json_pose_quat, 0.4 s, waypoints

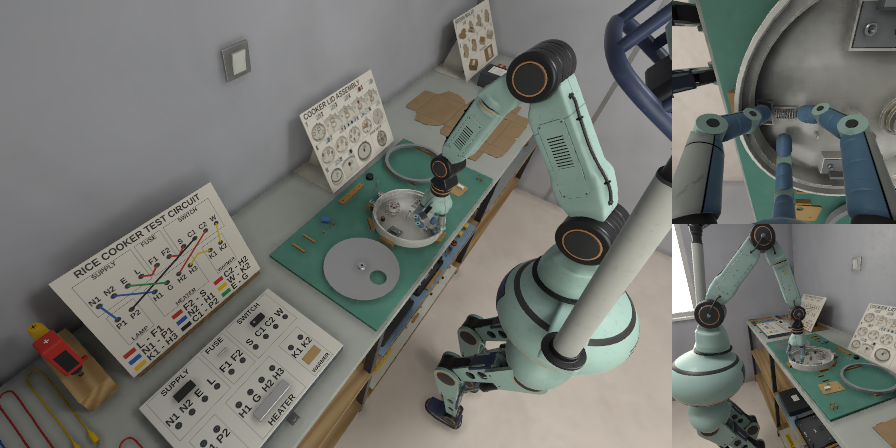R 351 -53 36, -1 1 -100, 87 -50 -2, 31, tips 0 -24 146, 21 12 146, -19 11 146. Base. Camera 98 824 967, 39 -55 -74, -79 -62 4
{"arm": {"position": [0.351, -0.053, 0.036], "rotation": [0.007, -0.866, -0.500, 0.004], "gripper": 0.031, "thumb": [0.000, -0.024, 0.146], "index": [0.021, 0.012, 0.146], "middle": [-0.019, 0.011, 0.146]}, "base": [0.000, 0.000, 0.000]}

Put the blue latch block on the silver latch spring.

{"arm": {"position": [0.351, -0.053, 0.050], "rotation": [0.002, -0.866, -0.500, 0.002], "gripper": 0.032, "thumb": [0.000, -0.023, 0.146], "middle": [-0.021, 0.012, 0.146]}}
